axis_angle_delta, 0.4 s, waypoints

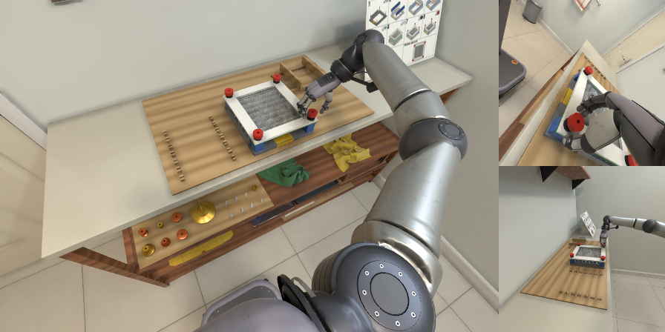R 473 -428 976, 0 -1 -100, 26 96 -1, 44, tips 13 11 104, 20 68 105, 5 67 105, -8 33 56. Base. Head -27 56. Camera 114 -35 1414, 51 -25 -83, -45 -89 0

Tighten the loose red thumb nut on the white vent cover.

position: -0.1 0.2 0.0; rotation: 0.02 0.01 1.00 15.5; gripper: 4.4; thumb: -0.1 -0.1 0.0; index: 0.0 0.0 0.0; middle: 0.0 0.0 0.0; ring: 0.0 0.0 -0.1
base: 0.0 0.0 0.0
